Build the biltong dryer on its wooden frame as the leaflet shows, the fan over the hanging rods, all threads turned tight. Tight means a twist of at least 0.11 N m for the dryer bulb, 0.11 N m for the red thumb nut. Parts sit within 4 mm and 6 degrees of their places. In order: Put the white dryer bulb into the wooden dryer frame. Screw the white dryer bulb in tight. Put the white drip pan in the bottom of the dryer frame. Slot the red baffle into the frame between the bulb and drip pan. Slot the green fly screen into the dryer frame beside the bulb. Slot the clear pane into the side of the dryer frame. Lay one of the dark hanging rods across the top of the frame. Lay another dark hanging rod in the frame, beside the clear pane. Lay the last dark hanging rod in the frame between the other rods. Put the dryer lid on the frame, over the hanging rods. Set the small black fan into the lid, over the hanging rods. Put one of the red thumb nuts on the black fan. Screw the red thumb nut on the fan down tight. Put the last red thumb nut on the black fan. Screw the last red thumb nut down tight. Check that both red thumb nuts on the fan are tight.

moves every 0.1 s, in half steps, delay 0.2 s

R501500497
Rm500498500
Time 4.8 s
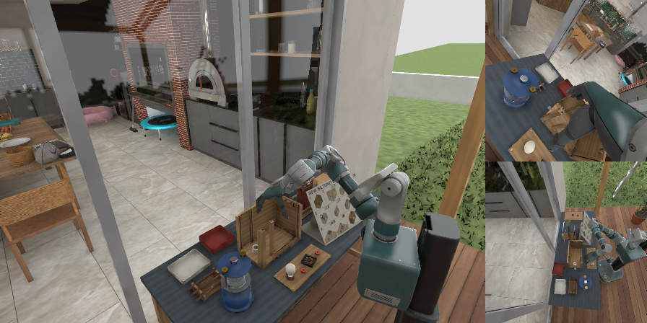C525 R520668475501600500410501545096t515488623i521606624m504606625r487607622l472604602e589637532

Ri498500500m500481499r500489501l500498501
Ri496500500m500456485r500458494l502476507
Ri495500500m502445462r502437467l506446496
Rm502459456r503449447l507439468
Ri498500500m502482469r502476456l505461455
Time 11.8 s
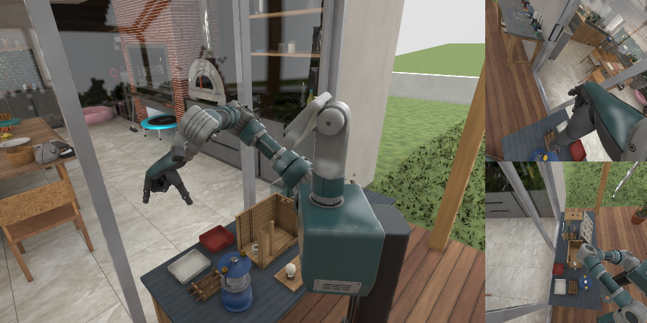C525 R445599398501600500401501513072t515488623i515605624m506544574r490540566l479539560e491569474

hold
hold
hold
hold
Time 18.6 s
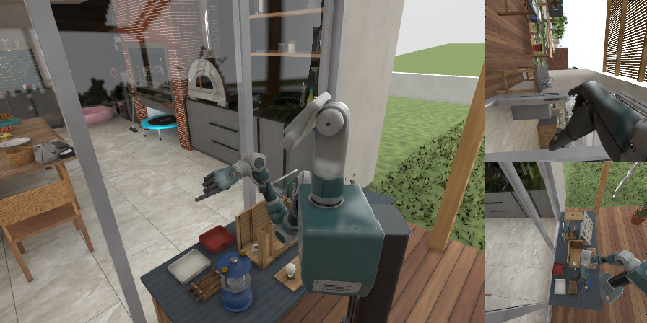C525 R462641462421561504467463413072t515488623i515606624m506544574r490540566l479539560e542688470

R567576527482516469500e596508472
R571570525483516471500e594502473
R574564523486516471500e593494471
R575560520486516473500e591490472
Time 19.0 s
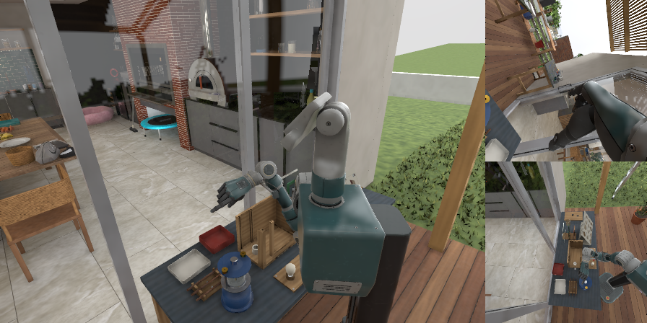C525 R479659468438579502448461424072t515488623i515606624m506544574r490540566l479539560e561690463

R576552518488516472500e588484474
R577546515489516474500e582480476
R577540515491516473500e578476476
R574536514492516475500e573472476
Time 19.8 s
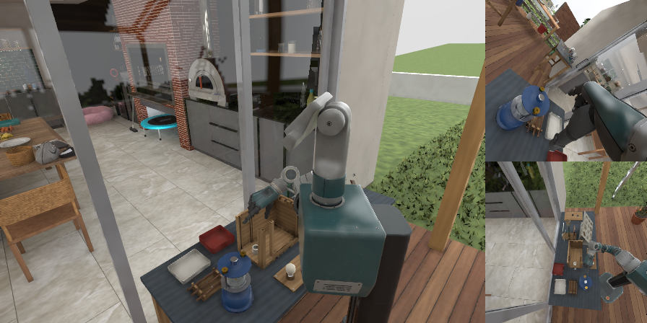C525 R509675475467595500422473443072t515488623i515606624m506544574r490540566l479539560e594682452

R559512506496512479500e553466485
R556508505497510481500e545464486
R552506505498510483500e542466485
R549504504499510485500e538466486
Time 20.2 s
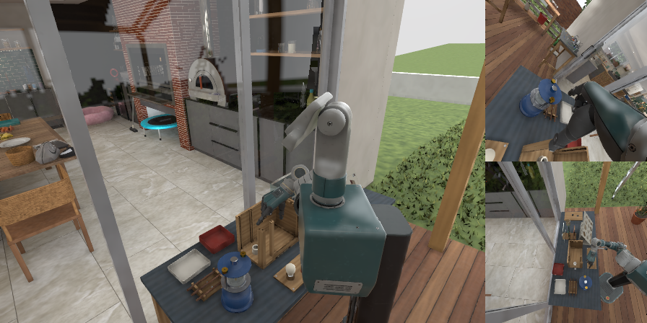C525 R523678477481598500415484450072t515488623i515606624m506544574r490540566l479539560e604675448

R544500502499510485500e533468490
R539500503500508487500e529470492
R535500503498506487500e528472493
R530498501499506489500e521476494
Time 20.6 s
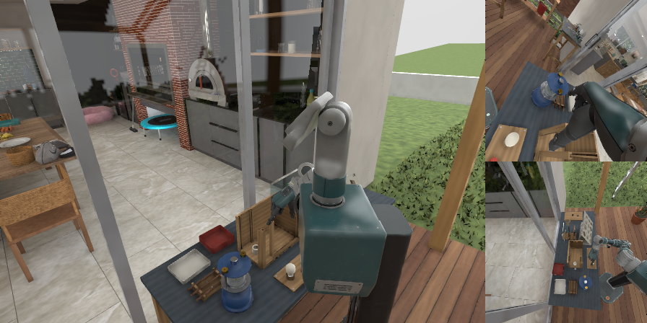C525 R533678478491600500410492457072t515488623i515606624m506544574r490540566l479539560e612668445

R525496501500506491500e517478494
R521498498500504491500e515482495
R517498498501504493500e512484496
R512498501500504496500e509488500
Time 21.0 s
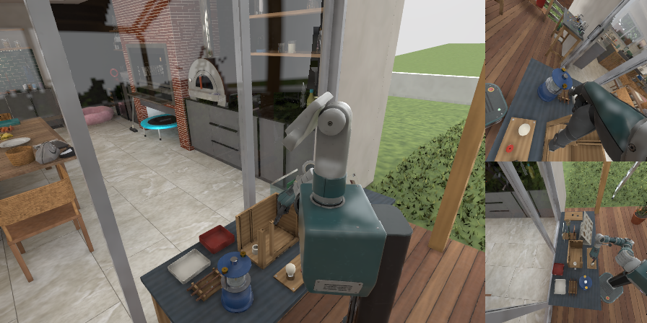C525 R539678479498600500408498460072t515488623i515606624m506544574r490540566l479539560e616664443

R507498501501502497500
R504498498
R501500497499500498500
hold
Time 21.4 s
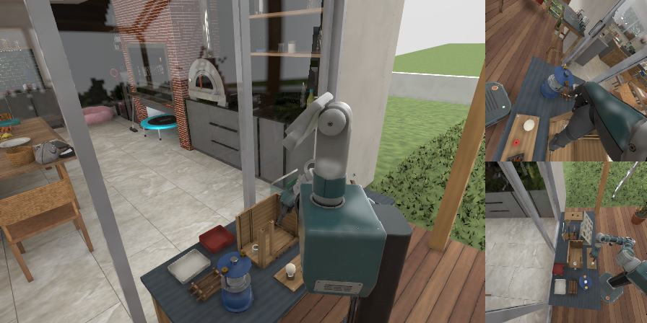C525 R542677479500600500408500462072t515488623i515606624m506544574r490540566l479539560e617662442

R496500497
hold
R496504497t500503501i500498501
R497526499t500508501i500492501
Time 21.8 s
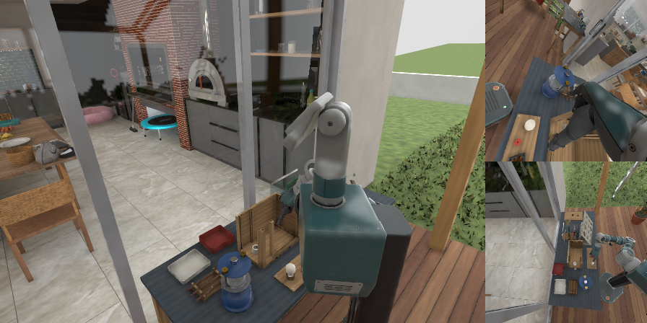C525 R542677479500600500408500462072t515488623i515605624m506544574r490540566l479539560e617662442

R499552498t500511501i500488501
R496578497t500512500i500489500
R492596497t500511500i500493499
R490606498t500505500i500498499
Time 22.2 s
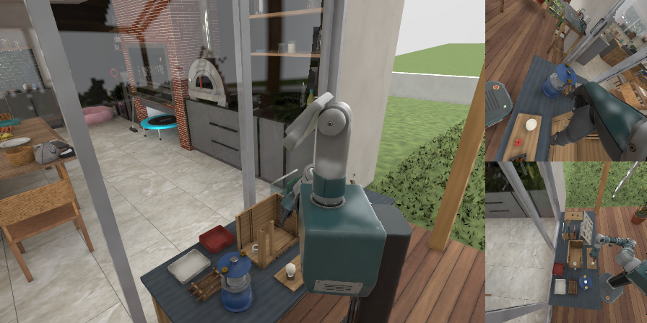C525 R542687479500600499408500462054t515499624i516592626m506544574r490540566l479539560e616665437

R494610501t500503500i500498500
R496610502t500507500i500493500m500500499r500501499l500500499e474530462
R498608501t500502500i500497500m501500500r500501500
R497600499m500500501
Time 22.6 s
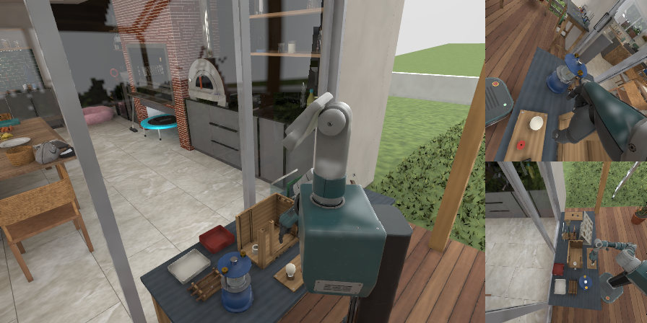C525 R541712479500600499408500461042t515508624i516586625m506544574r490540566l479539560e611671429

R497592499m500500501r500500501
R498574501
R498556501501502502500
R499530498
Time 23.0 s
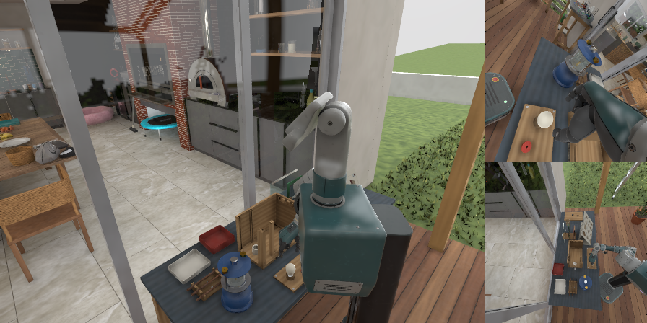C525 R541729478500600499408500461043t515507624i516587625m506544575r490540566l479539559e607675426

hold
hold
R497498499
hold
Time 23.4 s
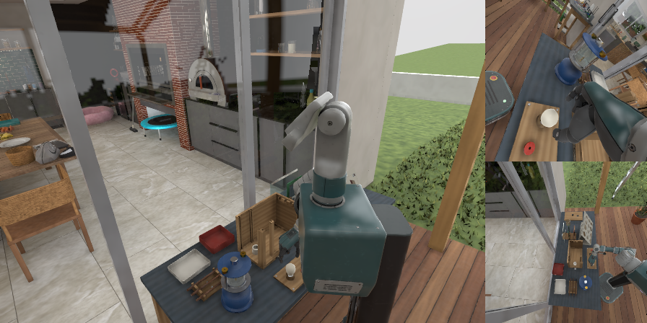C525 R541732478499600499407499462043t515507624i516587625m506544575r490540566l479539559e606675425

hold
hold
hold
R496498497
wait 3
R500518496499500498500e492508497
R504538494
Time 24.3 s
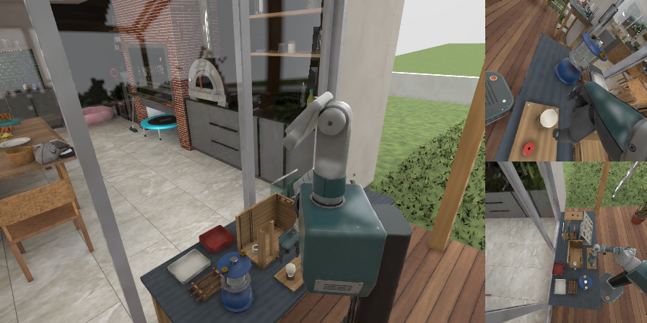C525 R541732478499600500407499462043t515507624i516587625m506544575r490540566l479539559e606675425

R504548494
R501546497
R499542498
R499536498
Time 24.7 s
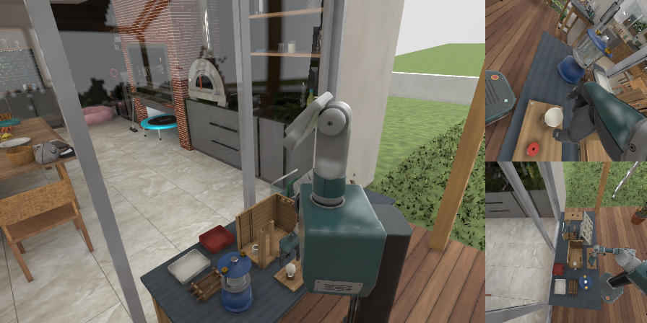C525 R542741478500600499408500462043t515507624i516587625m506544575r490540566l479539559e604677424

R499522498
hold
hold
R497500499t500503500i500496500
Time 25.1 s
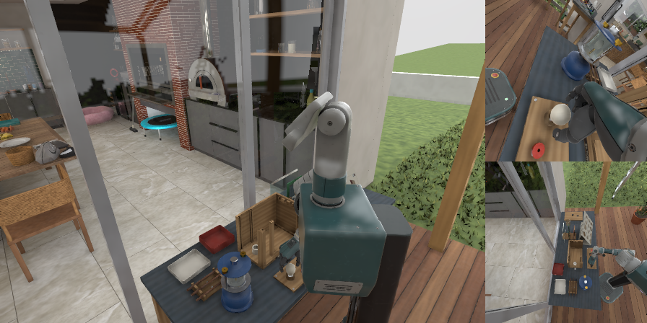C525 R542746477500600499408500462043t515507624i516587625m506544575r490540566l479539559e603678424

Rt500505500i500494500
hold
Rt500504500i500495500
Rt500504500i500495500
Ri500495500
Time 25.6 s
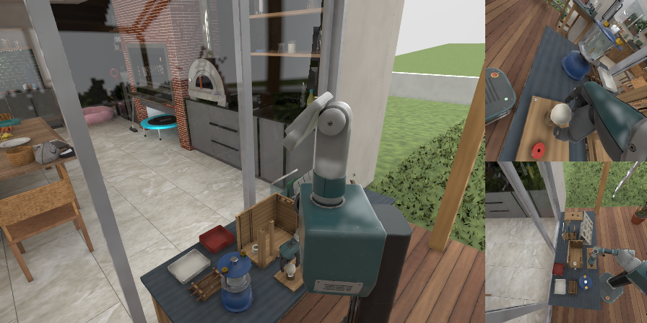C525 R542746477500600499408500462036t515511624i516580625m506544575r490540566l479539559e603678424

Rt500504500i500495500
Rt500504500i500496500
Rt500504500i500496500
Rt500504500i500496500
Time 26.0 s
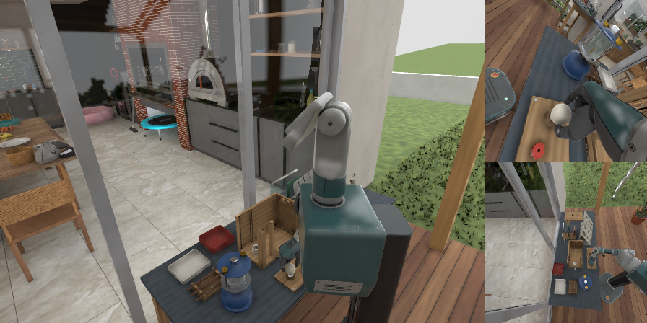C525 R542746477500600499408500462028t515516624i516574625m506544575r490540566l479539559e603678424

Rt500499500i500499500
Rt500505499i500496499m500500499r500500499
Rt501511498i501491498m500500497r500500497l500501498
Rt501515497i501487497l501500497
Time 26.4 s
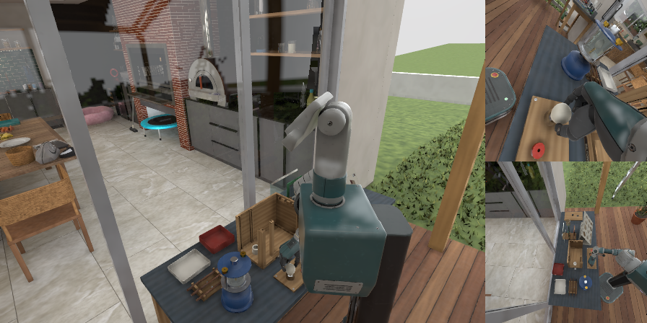C525 R542746477500600499408500462026t515517624i516573625m506544574r490540566l479539559e603678424

Rt501514498m500500497r500500497l501500497
Ri501486497m500500497r500500497l501501498
Rm500500497r500500497l500500498
Rm500500497r500500497l500500498
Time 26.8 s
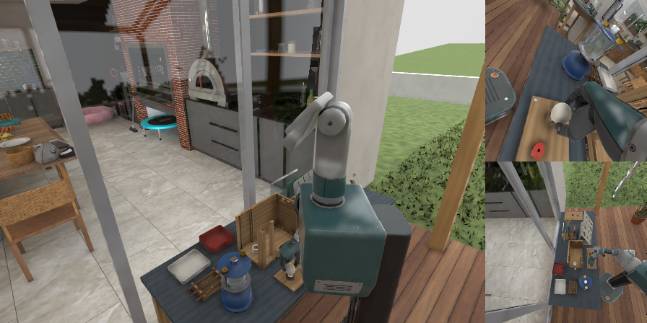C525 R542746477500600499408500462024t515519624i515572625m506544571r490540562l479539556e603678424

Rt501514498m500500497r500500497l500500498
R498496496
R498482496t500514498m500500497r500501497l500501498
R499468498
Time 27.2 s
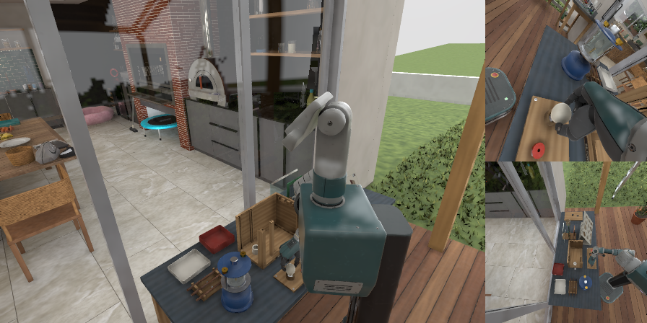C525 R542745477500600499408500462024t515518624i515572625m506544567r490540559l479540553e603678424

R497458499m500500497l500501498
R499452498m500501498r499501499l500501499e508494503
R498440496
R496426497
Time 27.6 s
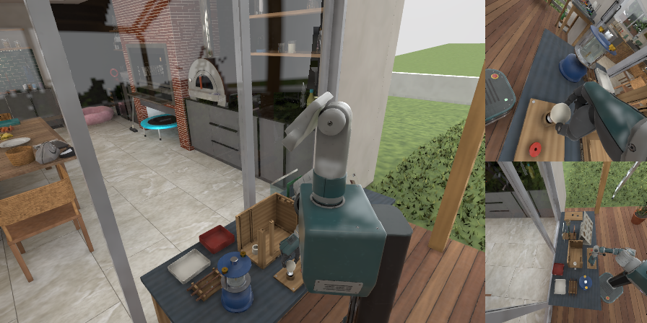C525 R542738478500600499408500462024t515519624i515571625m506544564r490541557l478541551e605677424

R494408501500498500500r500502499
R491396505500496500500
R484392513500494500500e515486551
R475394522498492501500e505492572
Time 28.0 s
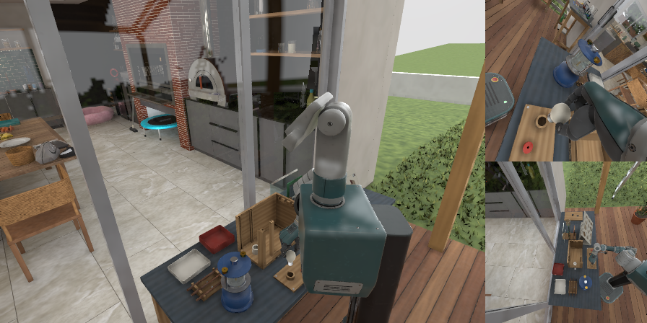C525 R541720478500600500408500461024t515519624i515571625m506545563r490543556l478541551e609673427

R465400533498488501500e495494597
R458406541498484501500
R449416550498482501500
R442426558498480501500
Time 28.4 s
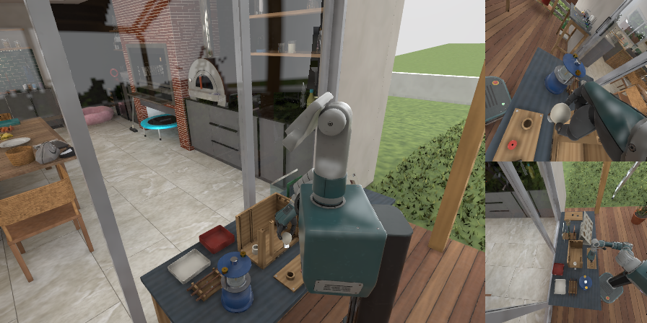C525 R534697486499600499412499452024t515519624i515571625m506545563r490543556l478541551e609671444

R435440566500478500500
R431456571500476500500
R427482573499476503500
R425506574499476503500
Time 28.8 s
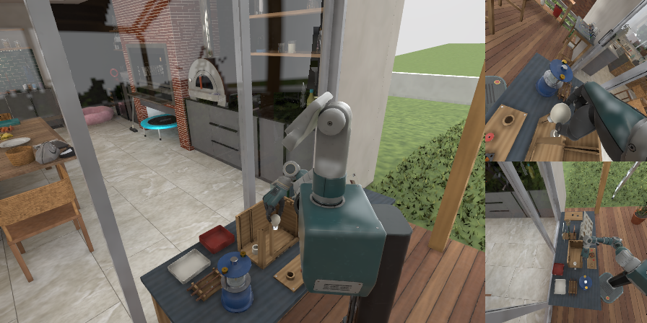C525 R523687499499600498420498441024t515519624i515571625m506545563r490543556l478541551e600667471

R430528569499478503500
R436538564501480502500
R451542549501484502500
R467542532503490501500
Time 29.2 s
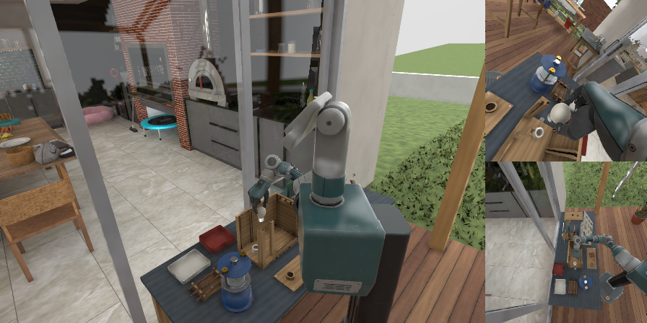C525 R507692515498600496431496428024t515519624i515571625m506545563r490543556l478541551e586662488

R485552514
R495566503501498502500
R502582499
R502588499500500500500
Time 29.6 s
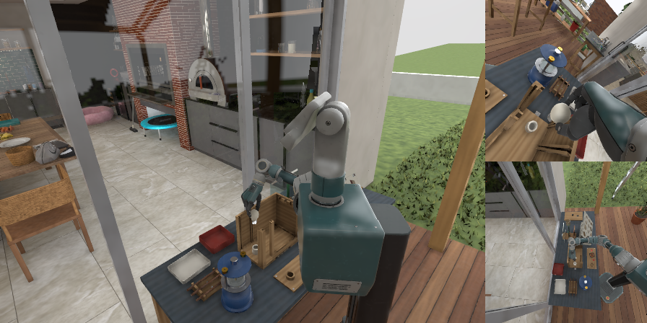C525 R504702518498600496434496425024t515519624i515571625m506545563r490543556l478541551e580663491

R502592499
R499590498
R501580497
R501568497
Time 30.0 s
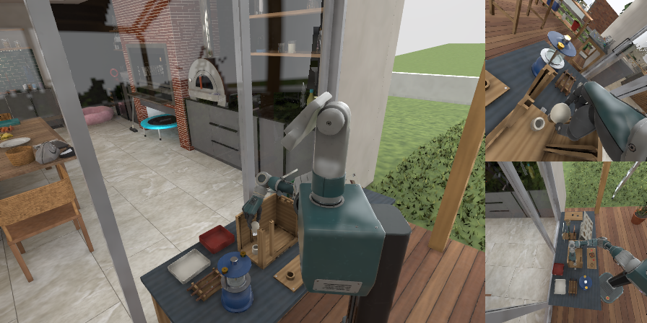C525 R504723518499600496434496425024t515519624i515571625m506545563r490543556l478541551e578668488

R502554499
R499544498
R501526497
hold
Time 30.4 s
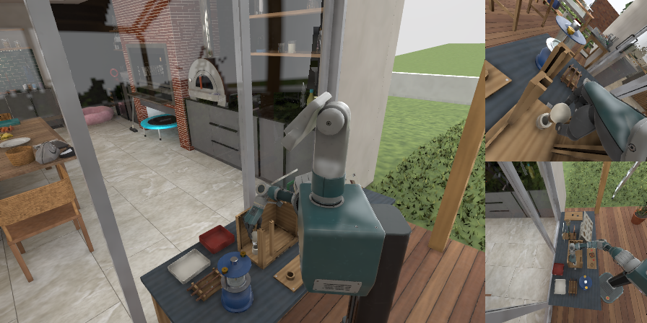C525 R504734518499600496434496425024t515519624i515571625m506545563r490543556l478541551e575671486

hold
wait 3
R502498499
hold
hold
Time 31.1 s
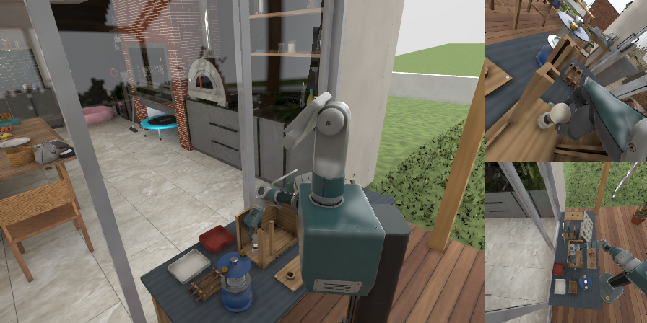C525 R504735518498600496434496425024t515519624i515571625m506545563r490543556l478541551e575671486

R501498497
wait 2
R501502497
R504506498502500499500
R502508499
R501510497
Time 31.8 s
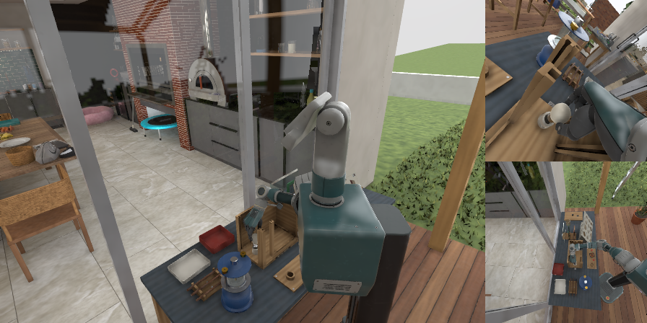C525 R504735518498600496434496425024t515519624i515571625m506545563r490543556l478541551e575671486

R501508497
R501506497
R502504499
R501504497
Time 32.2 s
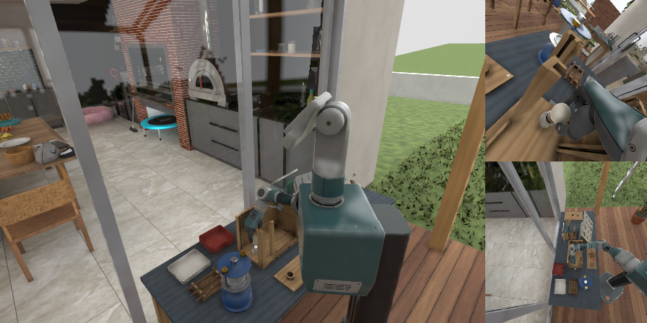C525 R505737518499600497434497425024t515519624i515571625m506545563r490543556l478541551e574672485

R501506497
R501508497
R501510497
R499496498
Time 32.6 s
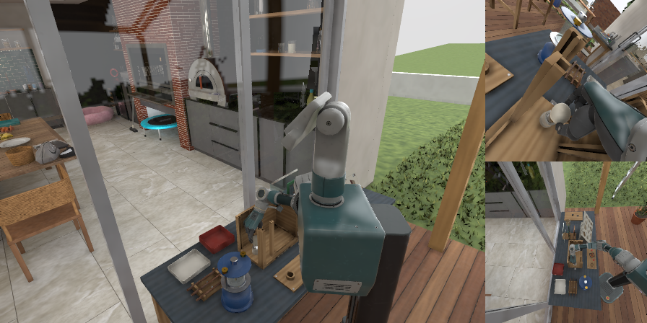C525 R505739518499600497434497425024t514519624i515571625m506545563r490543556l478541551e574672485

hold
hold
hold
hold
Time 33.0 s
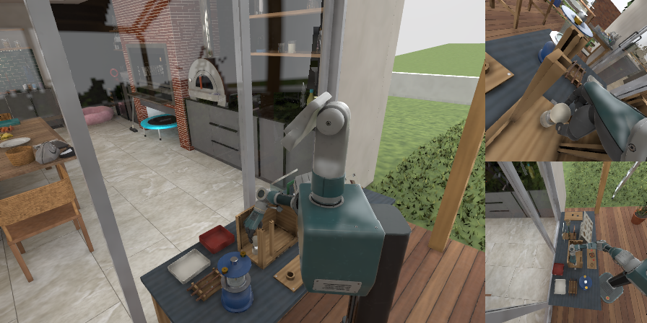C525 R505738518499600497434497425024t514519624i515571625m506545563r490543556l478541551e574672485

hold
Rt501511498i501490498m500500501r500500501l500500501
R501496497t500497500i500503500m500500502r500499502
Rt499495500i501505500m500500503r500499502l500499502
Rt493497500i507503500r500499502l501499502
Rt485501500i514499500m500500502r500500502l501499502
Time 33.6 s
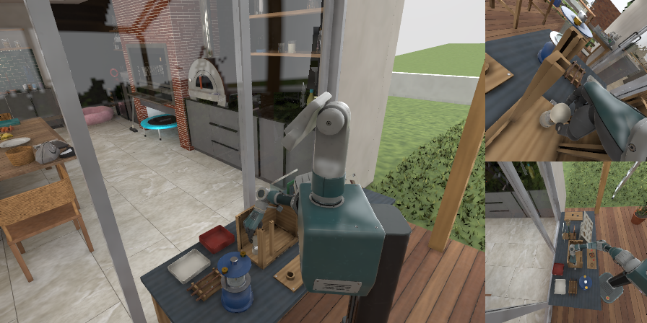C525 R505738518499600497434497425026t514518624i515573625m506545565r490543557l478541552e574672485

Rt481507500i518493500m500500502
Rt486509500i514491500r500500501l500500501
Rt496511500i505490499m500500502r500500501l500500501
Rt506514500i496487498r500500501
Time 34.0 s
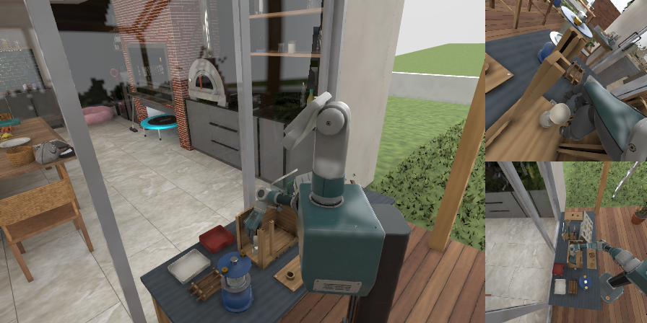C525 R505738518499600497434497425022t495520625i534569625m506545568r490542560l478540554e574672485

Rt511516499i491485496r500500501l500500501
Rt513510500i492488497
Rm500500501r500500501
Rt513509499i492489496l501500501
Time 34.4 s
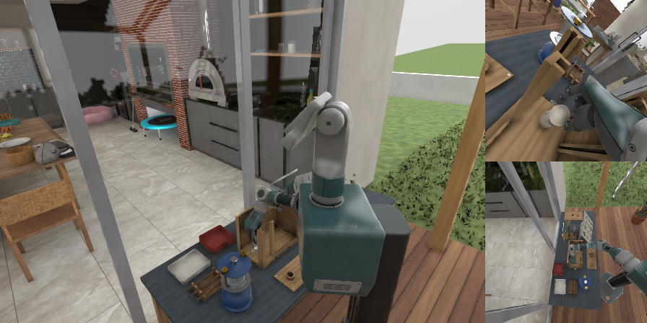C525 R505738518499600497434497425011t497528624i533564625m506545569r490542561l478540555e574672485

Rt513510499i491489496
Rt513511498i490489496
Rt513512497i490488496
Rt513514496i491488495
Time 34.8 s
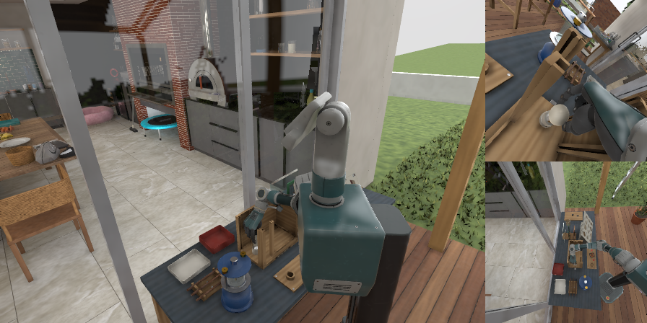C525 R504738518499600497434497425018t504523625i527567625m506545570r490542562l479540556e574672485

Rt512515496i493487496
Rt510516496
Rt501499499i497502500
Rt499496500i499505500
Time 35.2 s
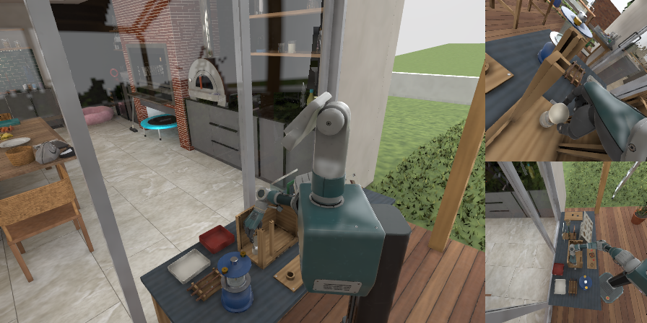C525 R505738518499600497434497425022t514520625i517570625m506545570r490542562l479540556e574672485

Rt498495500i500506500
Rt495497500i504503500
Rt488500500i512500500
Rt482505500i517494500
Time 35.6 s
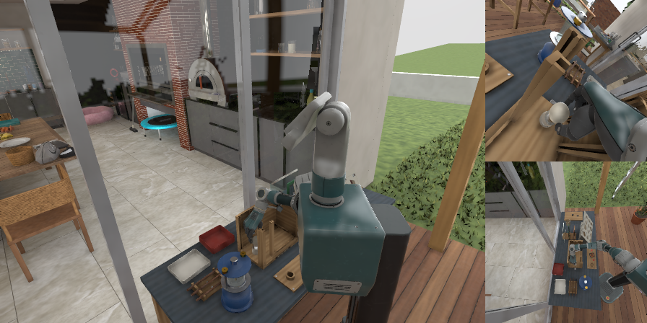C525 R505738518499600497434497425030t514515625i516576625m506545570r490542562l479540556e574672485

Rt482509500i516492500
Rt490510500i508491500
Rt502513500i499488498
Rt510516500i492485497
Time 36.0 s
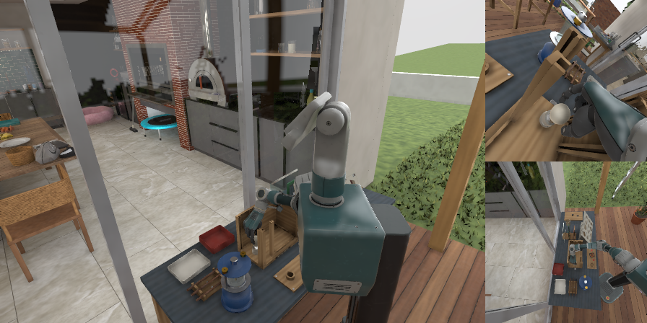C525 R505738518499600497434497425021t495521624i534569625m506545570r490542562l479540556e574672485

Rt512515499i491484495
Rt512508500i491487496
Rt513507500
Rt514508499i491488496
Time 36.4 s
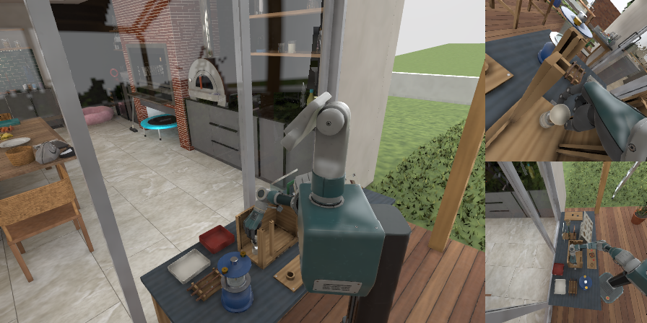C525 R504738518499600497434497425011t497529624i534565625m506545570r490542562l479540556e574672485

Rt514509498i491487495
Rt514510497i490487495
Rt514512497i490487495
Rt514513497i492486496
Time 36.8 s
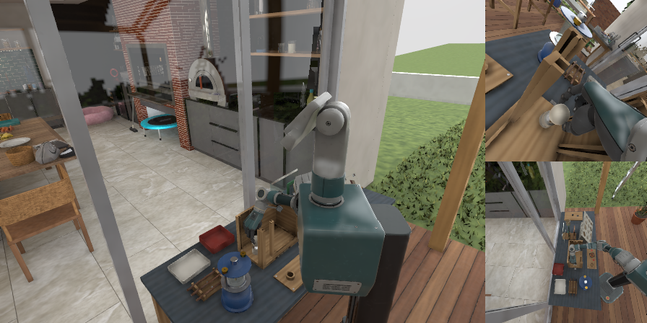C525 R504738518499600497434497425018t503524625i528569625m506545570r490542562l479540556e574672485

Rt512515497i494485496
Ri497485496
Rt502497500i498503500
Rt500495499i500505500
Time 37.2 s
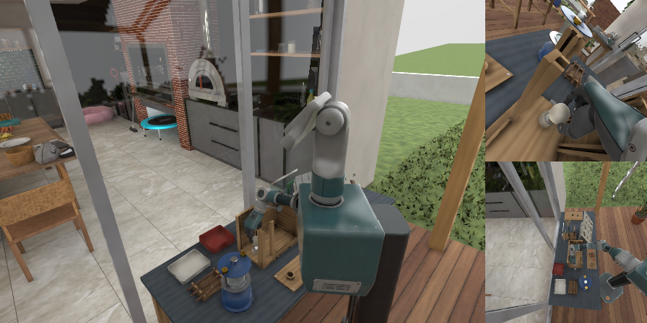C525 R504738518499600497434497425023t514520625i515571625m506545570r490542562l479540556e574672485

Rt498495499i503505500
R503500496t491498500i508502500
Rt484503500i515497500
Rt481508500i517492500
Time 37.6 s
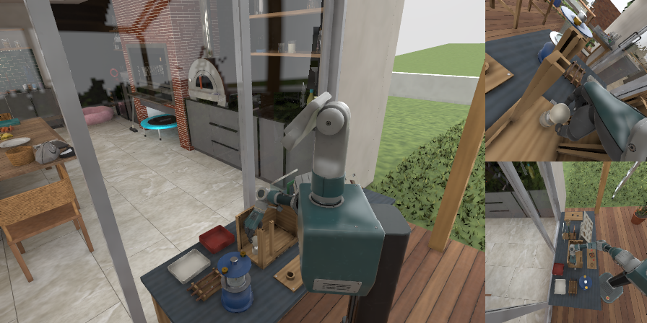C525 R505738518499600497434497425030t512515624i518576625m506545570r490542562l479540556e574672485

Rt487510500i512491500
Rt498512500i503489499
Rt508515500i495486497
Rt512516500i491483496
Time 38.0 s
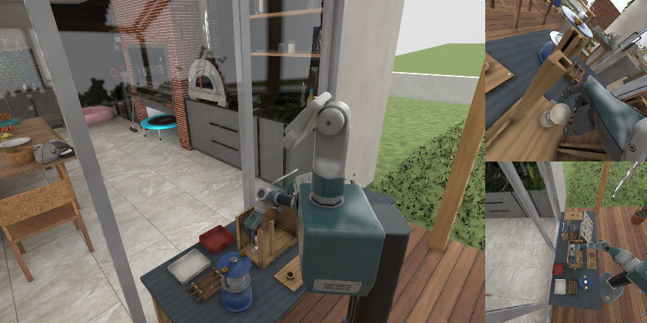C525 R505738518499600497434497425016t494525624i535567625m506545570r490542562l479540556e574672485

Rt512509500i491486496
Rt512508500i491487496
Rt513508499i490488495
Rt514509498
